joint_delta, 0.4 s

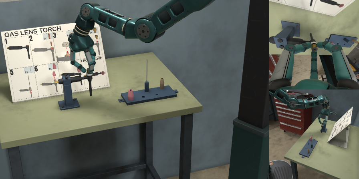R joints -10 44 57 16 -76 147, 618 110 1009, -13 -13 -98, -72 -67 18, 21, tips 0 -18 151, 16 9 152, -17 10 152. Torso joints 823. Base. Camera -671 1143 1771, 62 -63 -46, -72 -70 -2

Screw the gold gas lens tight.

R514546407634353047505t500497501i503502501m498502500 B500500500
